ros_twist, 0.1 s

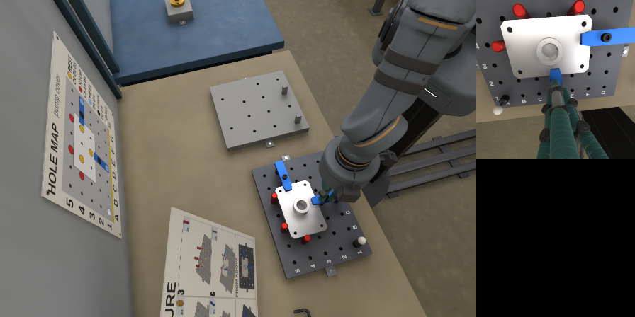R 493 140 944, 0 1 -100, 31 -95 0, 10. Base. Camera 792 233 1606, -24 -41 -88, -82 57 -4

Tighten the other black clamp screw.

twist: {linear: {x: 0.000, y: 0.000, z: 0.000}, angular: {x: -0.01, y: 0.01, z: -2.15}}
gripper: {position: 0.000}
cmd_vel: {linear: {x: 0.000, y: 0.000}, angular: {z: 0.00}}
